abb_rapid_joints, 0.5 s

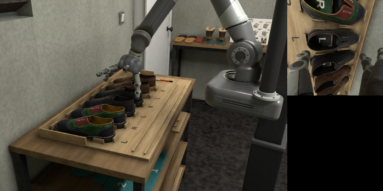R joints 4 26 14 122 -25 14 13, 605 86 149, 37 7 -93, 91 19 37, 152, tips 0 -92 176, 30 125 157, 0 91 178, -30 125 157. Torso joints 852. Base. Camera -135 1151 641, 46 -80 -39, -86 -50 2
MoveAbsJ [3.6,25.5,13.8,121.6,-25.3,14.4,12.8], vmax, fine, tool0;
g_MoveTo 152.3;
Set_thumb [0.0,-91.8,175.9];
Set_index [30.3,124.6,156.7];
Set_middle [0.0,90.8,178.0];
Set_ring [-30.3,124.5,156.9];
Set_torso [851.6];
Set_base [0.0,0.0,0.0];

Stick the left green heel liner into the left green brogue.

MoveAbsJ [4.0,29.3,17.8,110.9,-26.1,31.0,6.3], vmax, fine, tool0;
g_MoveTo 142.1;
Set_thumb [0.0,-83.1,176.2];
Set_index [30.3,124.5,156.8];
Set_middle [0.0,80.6,178.3];
Set_base [-0.2,0.0,0.0];
